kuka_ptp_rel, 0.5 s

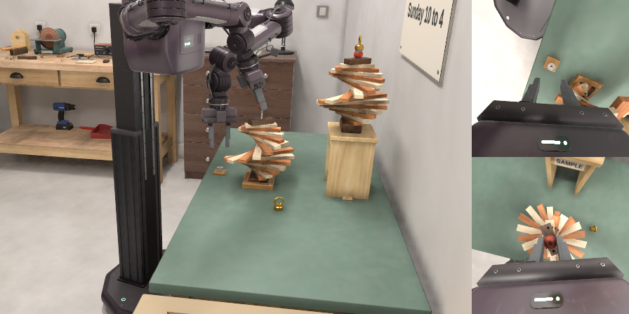R joints 108 45 -104 128 -68 -6 -42, 428 -92 263, 28 20 -94, 56 -83 0, 24. L joints 89 -1 -113 113 -63 -19 145, 277 -75 107, 9 -14 -99, 83 56 0, 41. Torso joints 827. Base. Camera 924 -1475 627, -36 87 -34, 92 39 2

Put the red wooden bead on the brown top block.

R: PTP_REL {A1 -1.98, A2 -0.07, A3 -1.19, A4 -0.45, A5 1.34, A6 -2.43, A7 -1.06}
R: GRIP(0.1)
